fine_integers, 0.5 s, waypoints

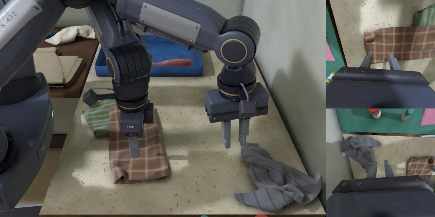R 605 -209 149, 10 -1 -99, -99 -1 -10, 22. L 402 -115 76, 2 7 -100, 13 99 7, 46. Base. Camera 398 -712 611, 9 80 -59, 99 -11 0
60470,-20855,14872,-21811,21674,-1208,2159,40155,-11482,7612,2016,31194,1064,4599,0,0,0

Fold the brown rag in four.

62992,-20675,15146,-21805,21659,-1215,2159,40937,-15258,4315,-623,31364,998,4599,1,1,0
